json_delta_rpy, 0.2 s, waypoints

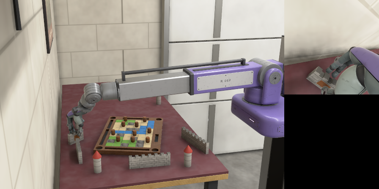R 887 -91 48, 0 0 -100, 60 -80 0, 29, tips 15 26 122, 24 69 123, 6 69 123, -9 32 78, -18 32 70. Base. Camera 909 1299 672, -22 -92 -32, -97 23 -1

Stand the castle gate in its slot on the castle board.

{"arm": {"position": {"x": -0.1, "y": 0.5, "z": -8.2}, "grip": 0.19, "thumb": {"thumb_x": 0.0, "thumb_y": 4.9, "thumb_z": 0.0}, "index": {"index_x": 0.0, "index_y": -7.4, "index_z": -1.1}, "middle": {"middle_x": 0.0, "middle_y": -4.7, "middle_z": 0.0}, "ring": {"ring_x": 0.0, "ring_y": -0.2, "ring_z": -0.5}, "little": {"little_x": 0.3, "little_y": 0.3, "little_z": 0.7}}, "base": {"forward": 0.0, "left": 0.2, "turn_left": 0.0}}
